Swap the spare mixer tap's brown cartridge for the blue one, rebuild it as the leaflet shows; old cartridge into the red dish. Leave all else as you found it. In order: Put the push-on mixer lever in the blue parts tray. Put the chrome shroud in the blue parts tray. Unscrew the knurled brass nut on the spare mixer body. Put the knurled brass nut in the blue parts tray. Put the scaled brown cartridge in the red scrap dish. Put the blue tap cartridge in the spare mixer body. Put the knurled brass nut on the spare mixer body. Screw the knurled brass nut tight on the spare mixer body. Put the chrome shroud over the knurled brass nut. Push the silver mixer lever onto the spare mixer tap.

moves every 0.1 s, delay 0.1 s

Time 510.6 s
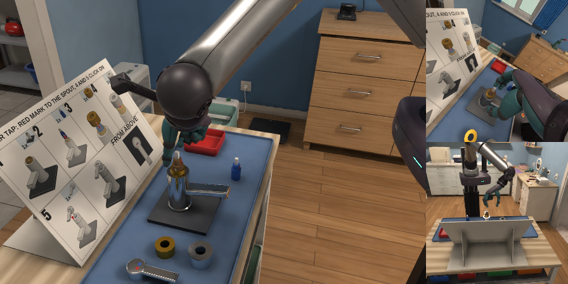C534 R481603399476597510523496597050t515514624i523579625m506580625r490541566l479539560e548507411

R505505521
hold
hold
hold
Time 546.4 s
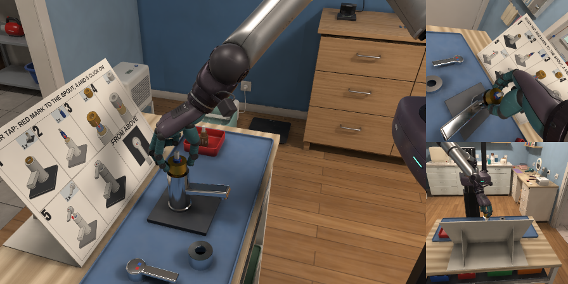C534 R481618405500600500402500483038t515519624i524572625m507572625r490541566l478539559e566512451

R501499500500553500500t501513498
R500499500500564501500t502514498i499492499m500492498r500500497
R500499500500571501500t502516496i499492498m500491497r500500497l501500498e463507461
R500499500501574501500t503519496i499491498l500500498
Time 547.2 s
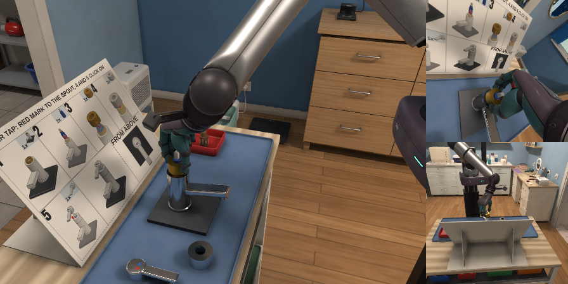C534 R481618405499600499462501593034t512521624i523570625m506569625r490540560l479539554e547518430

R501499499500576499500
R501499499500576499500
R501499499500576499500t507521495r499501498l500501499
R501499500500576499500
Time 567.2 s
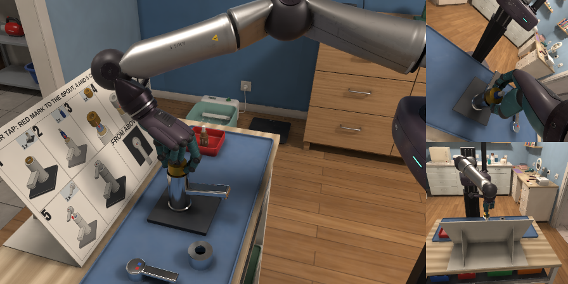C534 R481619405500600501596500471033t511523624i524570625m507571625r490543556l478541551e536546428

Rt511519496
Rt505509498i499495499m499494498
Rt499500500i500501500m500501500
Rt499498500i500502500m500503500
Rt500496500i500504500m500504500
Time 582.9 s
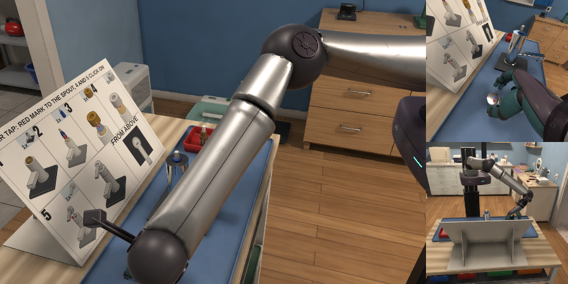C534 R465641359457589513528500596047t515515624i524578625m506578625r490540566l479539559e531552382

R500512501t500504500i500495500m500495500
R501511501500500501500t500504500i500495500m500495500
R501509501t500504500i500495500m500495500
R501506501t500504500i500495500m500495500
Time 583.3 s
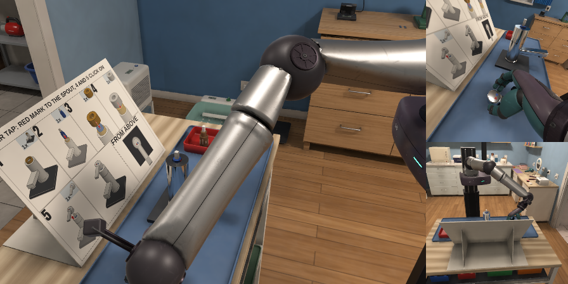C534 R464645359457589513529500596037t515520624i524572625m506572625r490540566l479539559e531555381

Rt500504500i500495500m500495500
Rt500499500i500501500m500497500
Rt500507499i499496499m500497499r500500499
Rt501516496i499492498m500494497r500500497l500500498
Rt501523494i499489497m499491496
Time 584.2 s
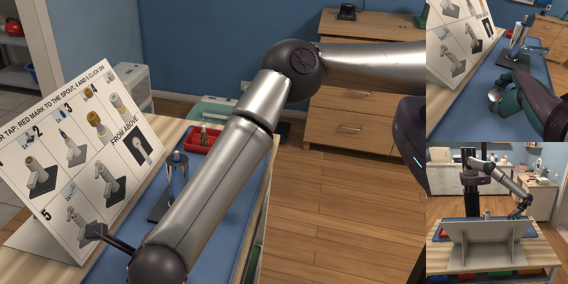C534 R464645359456589513529500596030t515523624i524569625m506568625r490540562l479539556e531554382

R505442513r500500497l500500498
R509434521
R513434530t503521494r500501497l500501498
R516437539
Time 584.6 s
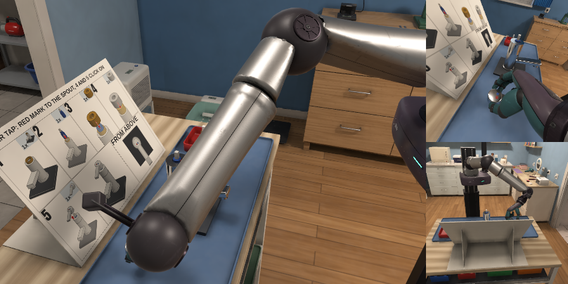C534 R466629363456589513529500596030t515523624i524568625m506568625r491540559l479539554e532538390

R519442546
R521449552i498489497r499501499l500501499
R523455557
R525463560e527459549
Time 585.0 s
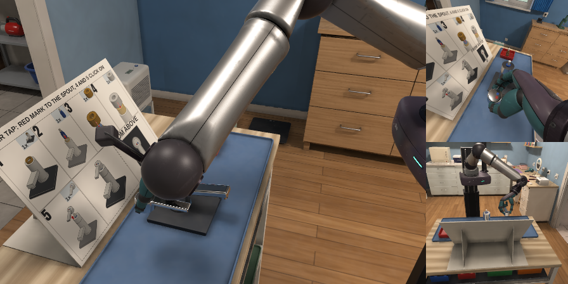C534 R471611377456589513529500596030t515523624i524569625m506568625r490541557l479541552e538522404

R526470562r500501499l500501499e529464548
R525480560
R522489553
R516499539
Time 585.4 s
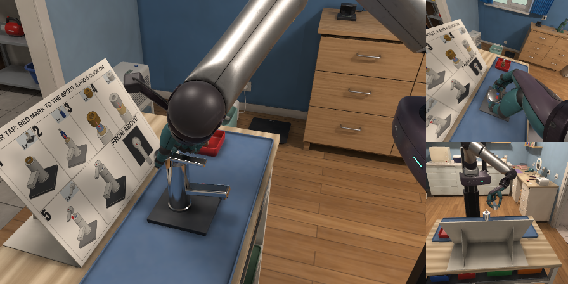C534 R478602396456589513529500596030t515523624i524569625m506568625r490542556l478542551e547511418

R511506525
R506506513
hold
R502501503
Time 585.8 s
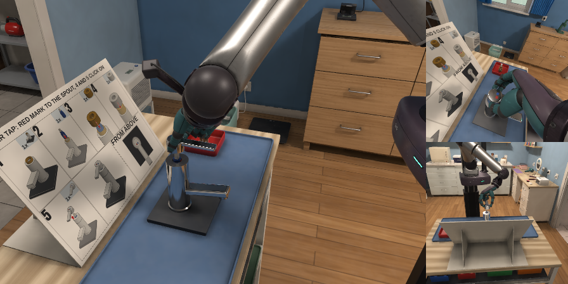C534 R482603404456589513529500596030t515523624i524569625m506568625r490542556l478542551e549510422

hold
hold
hold
R500501501499503497500
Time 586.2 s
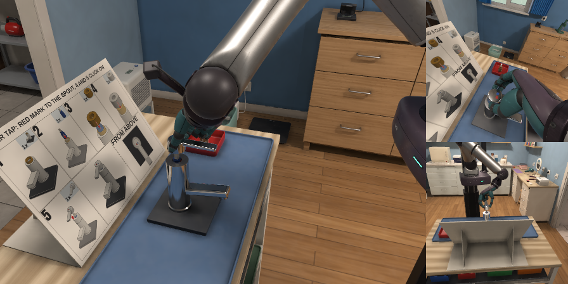C534 R482604404456589513529500596030t515523624i524569625m506568625r490542556l478542551e549510422

R499503501499506495500
R499505501499506496500
R500506501499504497500
R501506501
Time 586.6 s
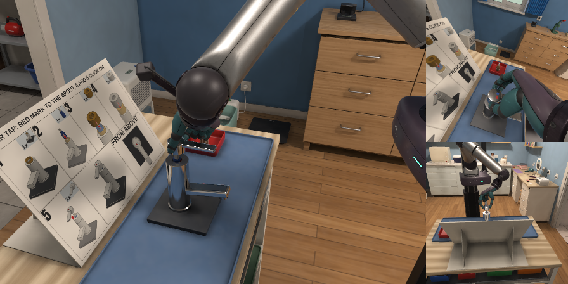C534 R481605405461591514534500594030t515523624i524569625m506568625r490542556l478542551e548512422

R502506501
R501506501
R501506500
R501506501
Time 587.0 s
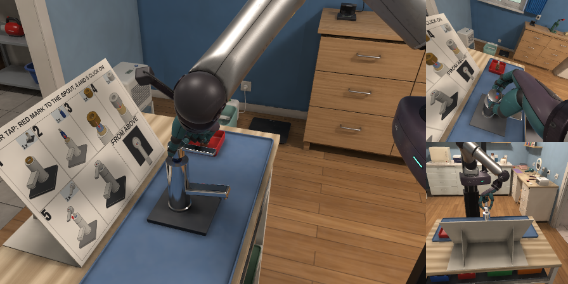C534 R481607405461591514534500594030t516523624i524569625m506568625r490542556l478542551e547513422

R501506501
R501505501
R501504501
hold
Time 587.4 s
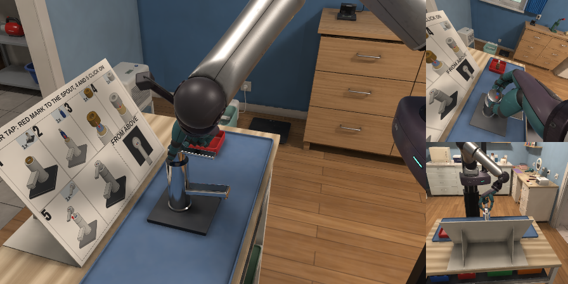C534 R481609405461591514534500594030t516523624i524569625m506568625r490542556l478542551e546514421

hold
R501502501
R501503501
R501504500
R501504501
hold
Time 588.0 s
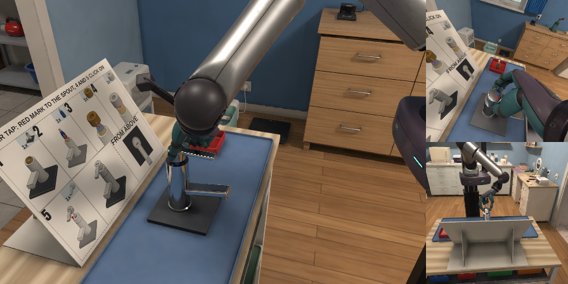C534 R481609404461591514534500594030t516523624i524569625m506568625r490542556l478542551e546515421

R501503501
R501501501
R501499501
R501498501
R501497501
hold
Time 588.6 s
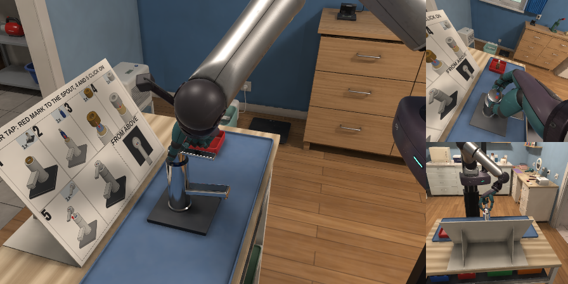C534 R481609404461591514534500594030t516523624i524569625m506568625r490542556l478542551e546514421

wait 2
Rt501511498i499494499m500495499
Rt501500500i500499500m500499500
Rt500498500i500502500m500502500
Rt500496500i500504500m500504500
Rt500491500i500511500m500513500r500499502l500499501
Rt500485500i500515500m500518499r500497503l501498505
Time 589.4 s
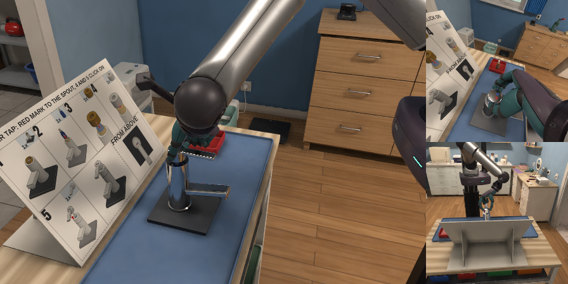C534 R481609405461591514534500594037t515519624i524572625m506571626r490542556l478542551e546514421

Rt500490500m500513499r500499506l500499503
Ri500506500r500499504l501498506
Rr500500503
Rm500499500r500500502
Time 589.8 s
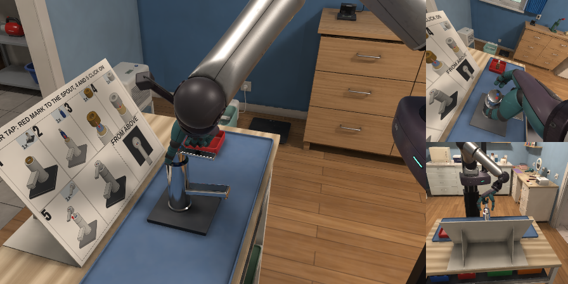C534 R481609405461591514534500594063t515508624i524585625m506586625r490540562l478540556e546514421

Rr500500502l500500502
Rr500500502
R502496500r500500502
R502488500r500500502
R505475500
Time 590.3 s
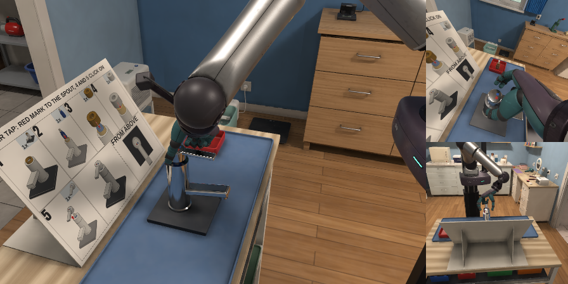C534 R481609405461591514534500594063t515508624i524585625m506585625r490540565l478539559e546513421

R511460500
R520450499
R531447499
R538451499e536464506
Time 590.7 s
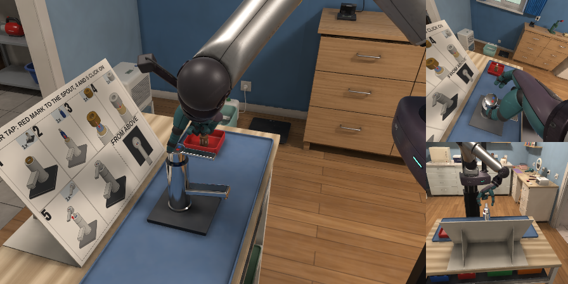C534 R485597404461591514534500594063t515508624i524585625m506585625r490540566l478539559e554504422

R541460499
R537471499
R529481500
R520489499
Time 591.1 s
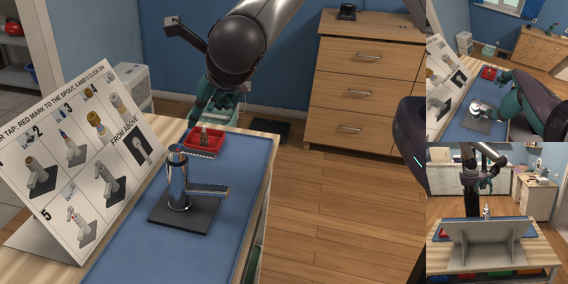C534 R497585404461591514534500594063t515508624i524585625m506585625r490540566l478539559e564495424

hold
R506497500
hold
hold
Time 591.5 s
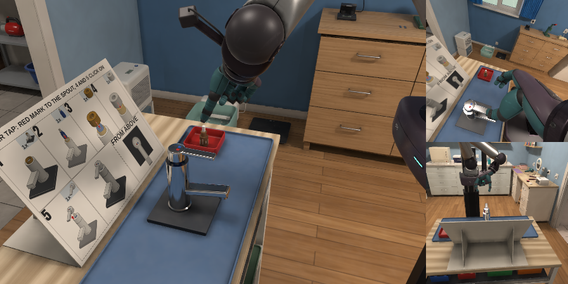C534 R500583403461591514534500594063t515508624i524585625m506585625r490540566l478539559e566493424

hold
hold
hold
hold
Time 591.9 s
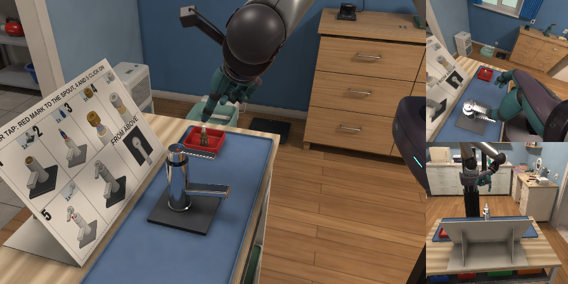C534 R500583403461591514534500594063t515508624i524585625m506585625r490540566l478539559e566493424

hold
hold
hold
hold
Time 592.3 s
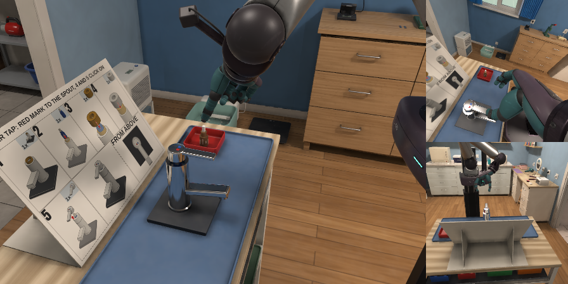C534 R500583403461591514534500594063t515508624i524585625m506585625r490540566l478539559e566493424

done
